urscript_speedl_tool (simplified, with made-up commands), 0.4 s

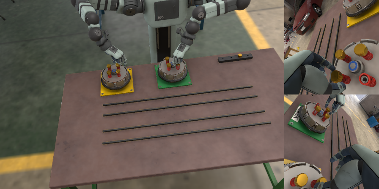R -201 894 949, 0 100 1, 91 0 -41, 35, tips 12 6 105, 12 72 106, 5 36 62, -9 34 55. L 113 930 959, 0 100 -2, 66 1 75, 19, tips 12 -17 105, 13 -61 106, 6 -37 57, -9 -34 51. Base. Camera 1052, -7 78 63, 100 9 0

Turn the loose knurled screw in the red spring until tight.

right: speedl(in_tool([0.000, 0.000, 0.000, 0.00, 0.00, 0.00]), a=5)
right: rq_move(143)
right: set_thumb([0.000, 0.000, 0.000])
right: set_index([0.000, 0.000, 0.000])
right: set_middle([0.000, 0.000, 0.000])
right: set_ring([0.000, 0.000, 0.000])
left: speedl(in_tool([-0.007, 0.017, -0.002, -0.02, 0.02, 0.00]), a=5)
left: rq_move(195)
left: set_thumb([0.000, 0.000, 0.000])
left: set_index([0.000, 0.000, 0.000])
left: set_middle([-0.002, -0.001, 0.006])
left: set_ring([0.000, 0.000, 0.005])
set_base([0.000, 0.000, 0.000])
